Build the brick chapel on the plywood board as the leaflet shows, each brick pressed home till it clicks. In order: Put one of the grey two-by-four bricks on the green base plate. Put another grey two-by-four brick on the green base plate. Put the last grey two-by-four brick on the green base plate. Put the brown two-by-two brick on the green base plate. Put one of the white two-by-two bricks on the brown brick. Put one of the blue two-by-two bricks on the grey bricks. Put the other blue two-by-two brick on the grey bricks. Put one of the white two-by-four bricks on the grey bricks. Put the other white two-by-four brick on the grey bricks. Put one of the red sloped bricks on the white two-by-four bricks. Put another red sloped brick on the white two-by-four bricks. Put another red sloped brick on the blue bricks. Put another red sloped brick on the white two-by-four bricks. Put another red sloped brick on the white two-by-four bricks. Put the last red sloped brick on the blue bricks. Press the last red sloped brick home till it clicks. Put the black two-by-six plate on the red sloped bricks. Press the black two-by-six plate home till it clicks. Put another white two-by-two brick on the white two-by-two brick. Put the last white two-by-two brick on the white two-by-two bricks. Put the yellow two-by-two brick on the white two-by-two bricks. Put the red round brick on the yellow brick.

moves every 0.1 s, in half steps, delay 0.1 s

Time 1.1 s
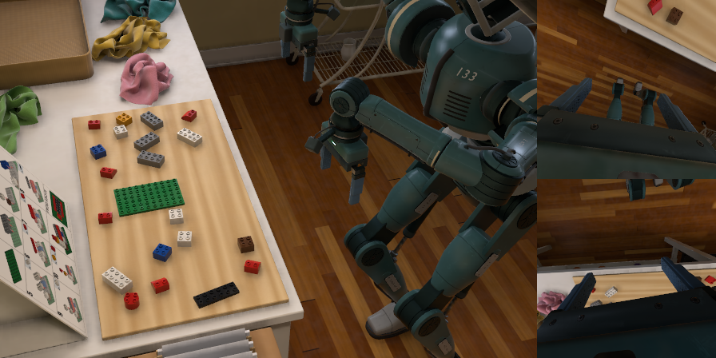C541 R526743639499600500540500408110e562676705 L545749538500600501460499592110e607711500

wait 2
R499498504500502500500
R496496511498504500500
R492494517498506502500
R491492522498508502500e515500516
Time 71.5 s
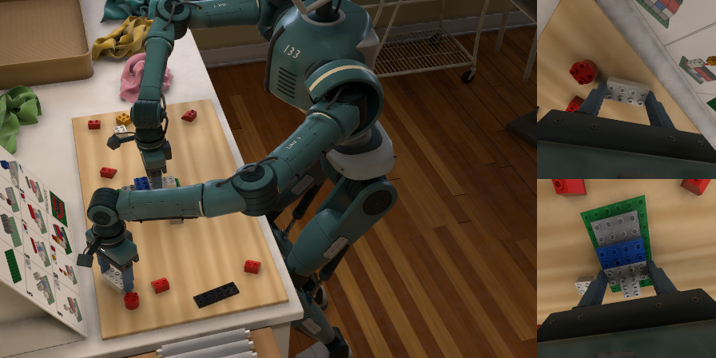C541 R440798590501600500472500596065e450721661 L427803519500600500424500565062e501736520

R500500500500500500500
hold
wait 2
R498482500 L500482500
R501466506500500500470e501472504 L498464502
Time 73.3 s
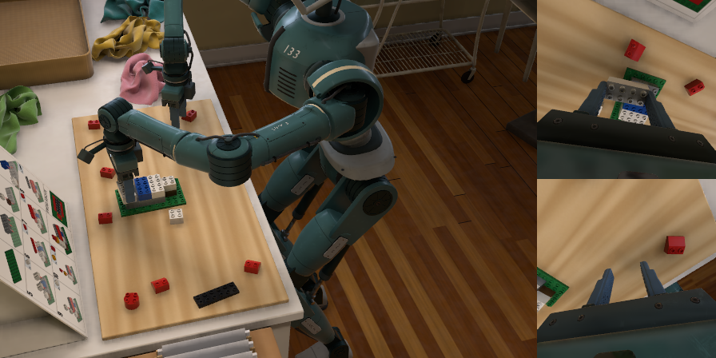C541 R451791648500600500526500597046e454705720 L426787574500600500462500593062e487728534

R517518584502526500500e548550592 L500502524502508500500
R510514555502518500500e537542561
R504506528
hold
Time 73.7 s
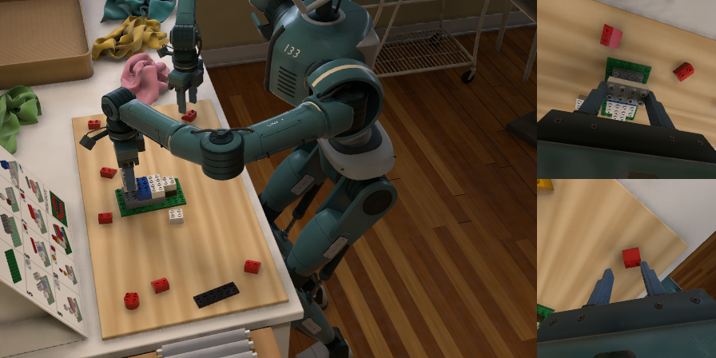C541 R456795670500600499547501588046e464715741 L426787585500600500472500596062e484729538

hold
hold
L496510501500498500500
L494520499500496500500
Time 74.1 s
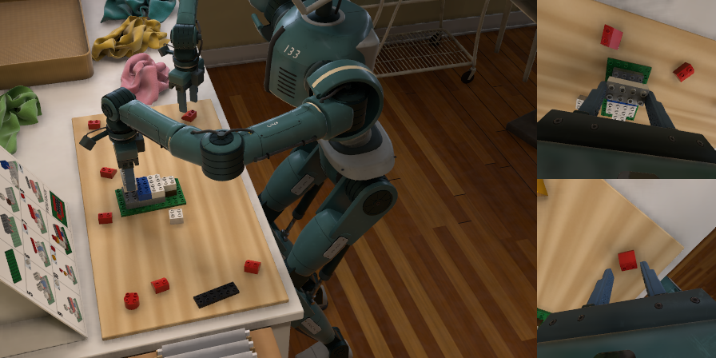C541 R456795671500600500548500588046e465715742 L426787584500600500472500596062e484729538

L496528501
L500532500
L502530500
L502524500
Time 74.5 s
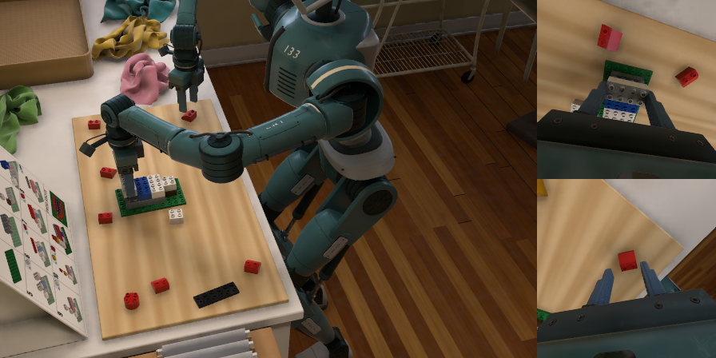C541 R456795671500600500548500588046e465715742 L425792585500600500471500596062e484732538

L500514500
L498506498
L499504496
L503504495
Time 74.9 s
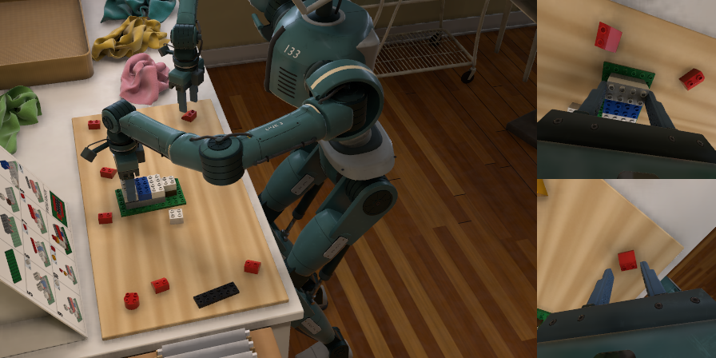C541 R456795671500600500548500588046e465715741 L425795585500600500471500596062e484733539

L506504497
L506506501
L505504503
L501504506
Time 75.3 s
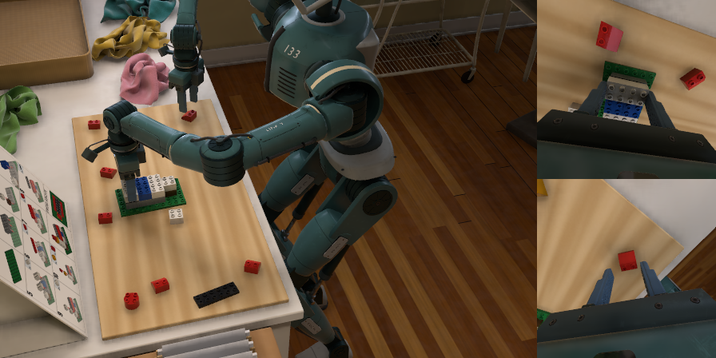C541 R456795671500600500548500588046e465715741 L426795584500600500470500596062e484733538

L499504506
L497506505
L498516500
L500526498
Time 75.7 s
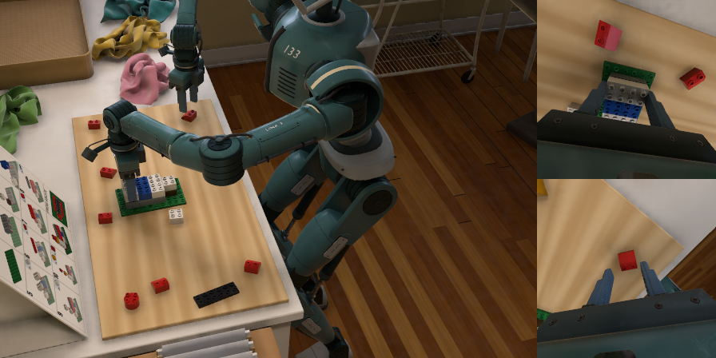C541 R456795671500600500548500588046e465715741 L426795585500600500470500596062e484733539

R498502500 L500534498
L500538498
L500536498
hold
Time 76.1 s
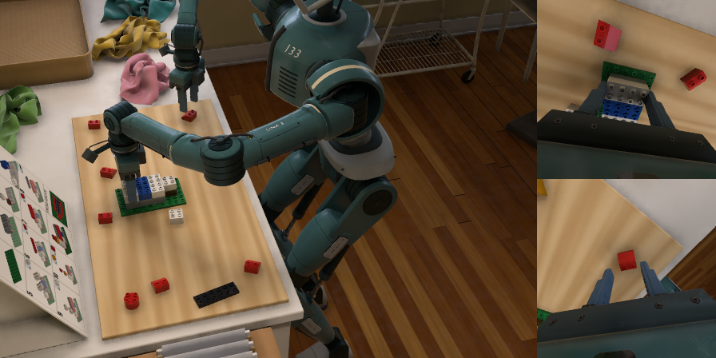C541 R456795672500600500548500588046e465715741 L426796585500600500471500596062e484734539

hold
R498514500 L500518498
R500528500 L500504498
R500538502 L500502498
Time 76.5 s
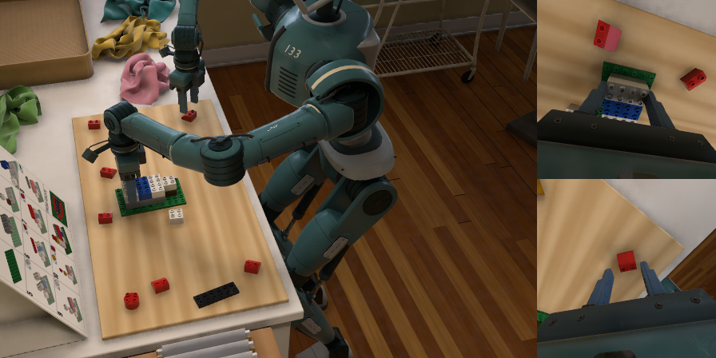C541 R456796672500600500548500588046e465716741 L426796585499600500471500596062e484734539

R500536502
R500528500
R500516498
R500508500e501512504
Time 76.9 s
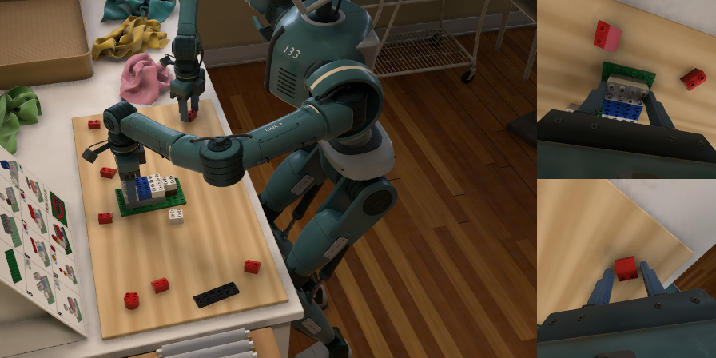C541 R457804672500600500548500588046e463719740 L426796585500600500471500596062e484734538

hold
hold
R500500498500500500472 L500502498500500500513
hold
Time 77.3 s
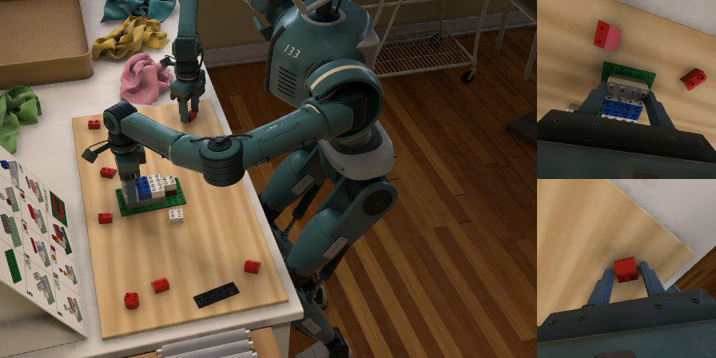C541 R457805672500600500548500588046e463721741 L426796585500600500471500596063e484734538

L500500500
hold
hold
hold
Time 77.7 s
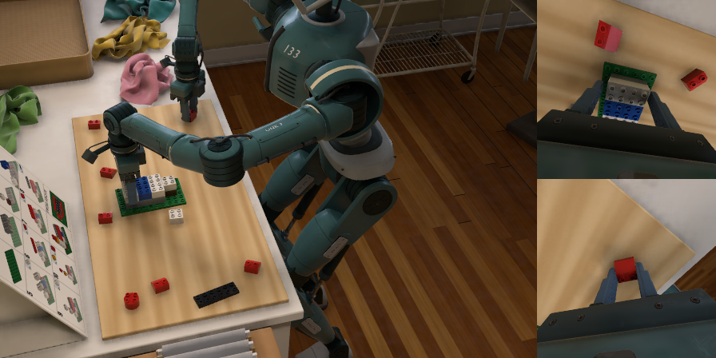C541 R457805672500600500548500588031e463721741 L426796585500600500471500596075e484734538

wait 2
R500484500 L500484500
R500466498 L504468497500498500470
R498454486500492500500 L518460485500492500500
R496452470500480500500 L538466470500486500500
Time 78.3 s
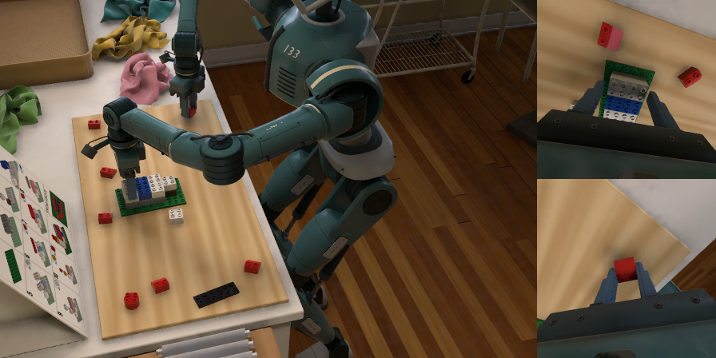C541 R456800671500600500547500588031e464719741 L426792584500600500469500595068e484732538

R489460439500456500500 L565476450500474500500
R485474413500434500500e447468413 L587488432500464498500
R483482399502422500500 L600494423502458498500
R483484397500418498500 L605498420502456500500
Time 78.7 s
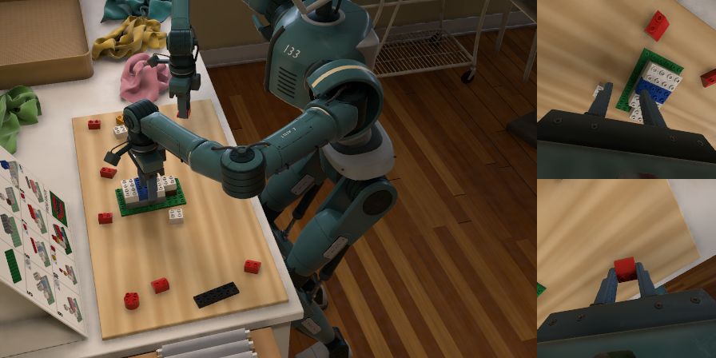C541 R454793660500600500519500598031e457714730 L439787574500600500453500589045e495729525

R485486397500416498500 L605500420500456500500
R483488399498416500500 L604504422500458498500e616496436
R483490397498416498500 L605508420500458498500e622494448
R481492398498416498500 L605512420500458498500
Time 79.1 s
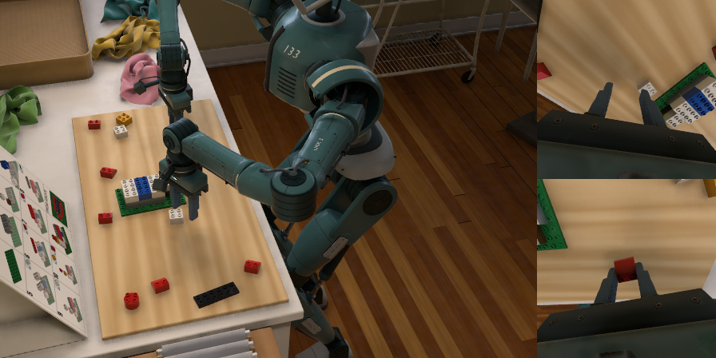C541 R450789634500600501450500587031e448712708 L464788555499600500425499566045e518729508

R483494397500416500500 L604516422500458498500
R483496397498416500500 L602518422500456498500
R482498395498414500500 L598518425500458498500
R481500398498416500500 L589520432500462498500
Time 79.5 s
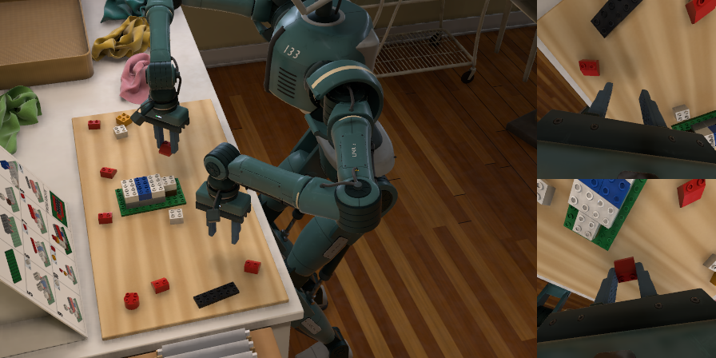C541 R446788612501600500409501541031e445715687 L486791538499600500408500539045e548729501

R481504398500416500500e516520403 L567516450500470500500
R482506406500422500500e523516408 L540510470500482500500
R485504425498440500500e522514428 L518506485500490498500
R491504451498462500500e516516457 L505502495
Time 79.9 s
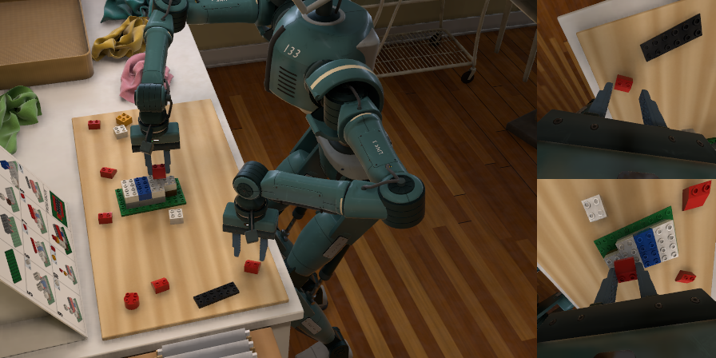C541 R442789591501600501402501483031e448719666 L499794528499600500402499521045e569728504

R493502479498482500500e507508479
hold
hold
hold
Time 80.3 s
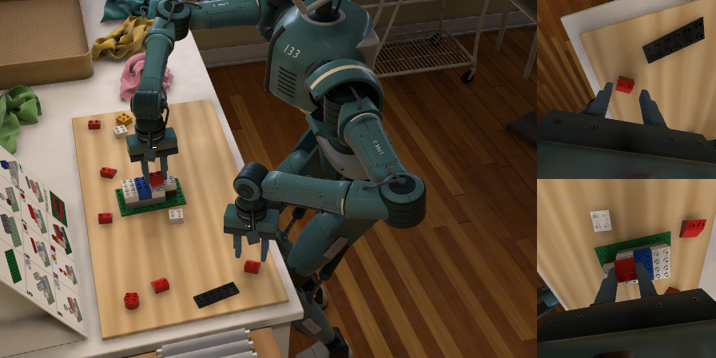C541 R441789586501600500404501471031e451721660 L499794528500600500402500520045e569729504

R498508502500502500500
R498516502500504500500
R498520502
R498516500
